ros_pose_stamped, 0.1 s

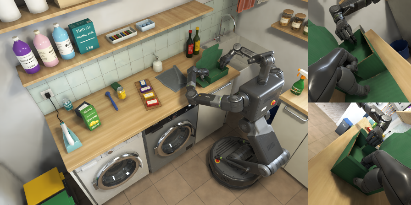R 529 -216 45, 10 28 -95, -5 96 28, 6, tips 16 33 124, 23 54 123, 5 54 123, -11 45 58, -22 41 53. L 528 -4 35, -3 -32 -95, 1 95 -32, 20, tips 15 -7 124, 21 -43 63, 5 -40 64, -9 -37 60, -22 -38 55. Base. Camera -590 1220 1401, 61 -35 -72, -56 -82 -8
right_pose: {position: {x: 0.5292, y: -0.2163, z: 0.0453}, orientation: {x: -0.018, y: 0.989, z: 0.141, w: 0.051}}
right_gripper: {position: 0.0061}
right_thumb: {thumb_x: 0.0157, thumb_y: 0.0331, thumb_z: 0.1239}
right_index: {index_x: 0.0225, index_y: 0.0541, index_z: 0.1232}
right_middle: {middle_x: 0.0050, middle_y: 0.0541, middle_z: 0.1226}
right_ring: {ring_x: -0.0105, ring_y: 0.0446, ring_z: 0.0581}
right_little: {little_x: -0.0219, little_y: 0.0413, little_z: 0.0532}
left_pose: {position: {x: 0.5280, y: -0.0044, z: 0.0348}, orientation: {x: -0.008, y: -0.986, z: 0.164, w: 0.015}}
left_gripper: {position: 0.0196}
left_thumb: {thumb_x: 0.0151, thumb_y: -0.0068, thumb_z: 0.1242}
left_index: {index_x: 0.0210, index_y: -0.0427, index_z: 0.0630}
left_middle: {middle_x: 0.0050, middle_y: -0.0401, middle_z: 0.0635}
left_ring: {ring_x: -0.0093, ring_y: -0.0372, ring_z: 0.0597}
left_little: {little_x: -0.0220, little_y: -0.0379, little_z: 0.0548}
base: {forward: 0.0000, left: 0.0000, turn_left: 0.000}

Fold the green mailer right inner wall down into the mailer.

right_pose: {position: {x: 0.5298, y: -0.2158, z: 0.0413}, orientation: {x: -0.012, y: 0.985, z: 0.169, w: 0.044}}
right_gripper: {position: 0.0000}
right_thumb: {thumb_x: 0.0194, thumb_y: 0.0683, thumb_z: 0.1068}
right_index: {index_x: 0.0213, index_y: 0.0458, index_z: 0.1188}
right_middle: {middle_x: 0.0049, middle_y: 0.0468, middle_z: 0.1185}
right_ring: {ring_x: -0.0105, ring_y: 0.0435, ring_z: 0.0571}
right_little: {little_x: -0.0219, little_y: 0.0423, little_z: 0.0512}
left_pose: {position: {x: 0.5271, y: -0.0037, z: 0.0267}, orientation: {x: -0.007, y: -0.987, z: 0.161, w: 0.018}}
left_gripper: {position: 0.0193}
left_thumb: {thumb_x: 0.0151, thumb_y: -0.0067, thumb_z: 0.1236}
left_index: {index_x: 0.0210, index_y: -0.0420, index_z: 0.0636}
left_middle: {middle_x: 0.0050, middle_y: -0.0392, middle_z: 0.0645}
left_ring: {ring_x: -0.0092, ring_y: -0.0370, ring_z: 0.0594}
left_little: {little_x: -0.0218, little_y: -0.0379, little_z: 0.0548}
base: {forward: 0.0000, left: 0.0001, turn_left: 0.000}
